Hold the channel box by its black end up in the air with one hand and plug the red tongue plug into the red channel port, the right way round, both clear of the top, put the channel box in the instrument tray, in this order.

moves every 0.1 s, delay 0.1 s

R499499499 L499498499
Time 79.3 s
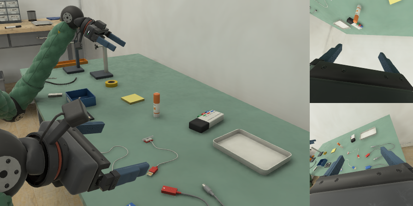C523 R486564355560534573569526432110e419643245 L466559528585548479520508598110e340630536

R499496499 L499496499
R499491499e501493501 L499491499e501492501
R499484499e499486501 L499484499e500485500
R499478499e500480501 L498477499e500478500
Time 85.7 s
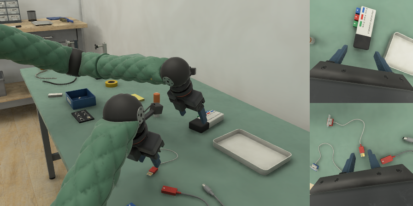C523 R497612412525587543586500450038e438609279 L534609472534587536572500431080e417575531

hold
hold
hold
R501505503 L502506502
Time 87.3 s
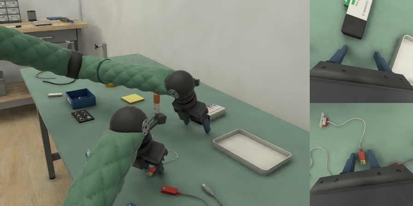C523 R500621416525586544586500450025e437611283 L539620477535587536572500431080e416577530

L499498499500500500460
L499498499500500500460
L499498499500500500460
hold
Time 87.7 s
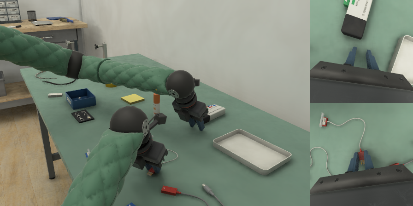C523 R500621416525586543586500450017e437611283 L539620477535587536572500431019e416577530

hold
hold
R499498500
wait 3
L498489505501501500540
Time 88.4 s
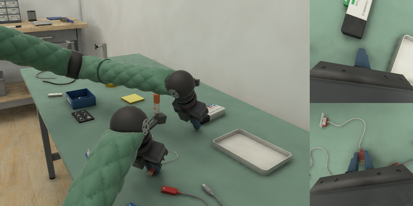C523 R500621417525586543586500450017e437611283 L539620477534587536572500431000e416577530

L497480511501502500540
L497475517500504499540
L497477519500505499540
L497482519500504500538
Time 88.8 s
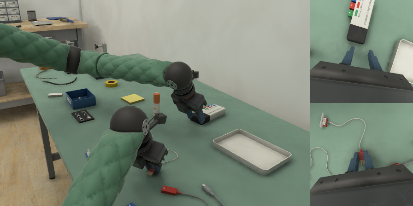C523 R500621417525586544586500450017e437611283 L538613482536586535569500428052e414573533

L497489514500503500500
L498494509
L498496505500501500500
hold
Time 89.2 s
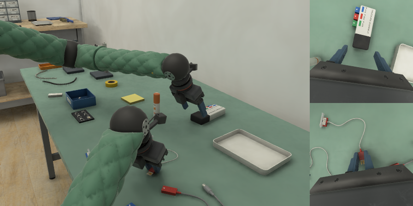C523 R500621417525586543586500450017e437611283 L537610488538586533566500425080e410568538

hold
hold
L502506502e504510493
L506513505
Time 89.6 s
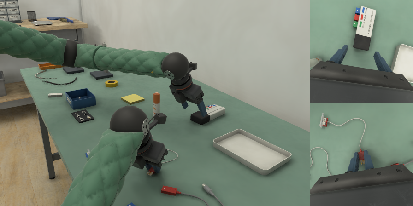C523 R500621417525586544586500450017e437611283 L537610488538586533566500425080e410567538

L507518507
L507517507500499500500
L506514505
L504509502
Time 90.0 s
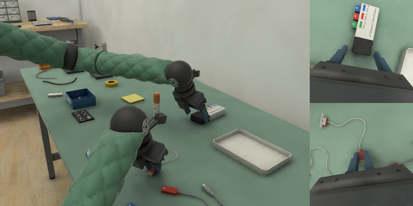C523 R500621417525586543586500450017e437611283 L541618492537587533567500426080e411571536

L502505502
L501502501
hold
hold
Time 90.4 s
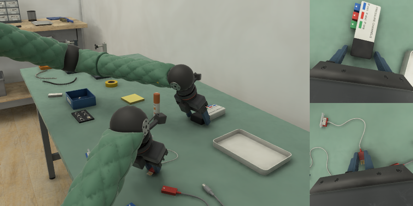C523 R500621417525586543586500450017e437611283 L542621492537587533567500426080e411572536

L499498499501500500460
L499498499501500500460
L499498499500500500460
L499498500500500500460
